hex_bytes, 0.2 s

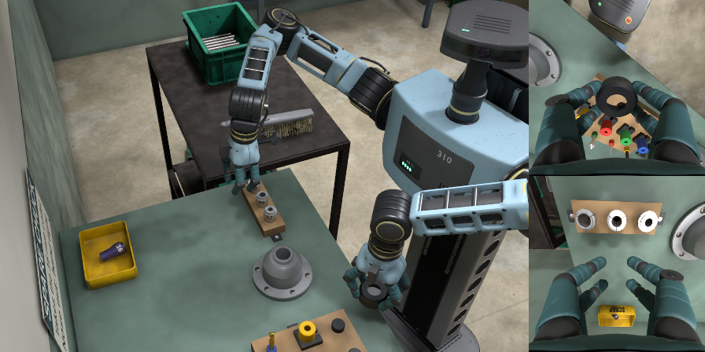R -61 898 898, -11 99 -6, 40 -1 -91, 27, tips 18 -21 131, 19 21 131, -19 21 131, -19 -21 131. L 208 888 590, 0 100 0, 85 0 -53, 37, tips 19 26 130, 19 -27 131, -19 -26 131, -19 26 131. Base. Camera 1025, 0 70 72, 100 0 0

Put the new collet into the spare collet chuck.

94F80286A8118C5811C1C800800800800800800800800800800800800800800800800800800CE5800800800800800800800800800800800800800800800
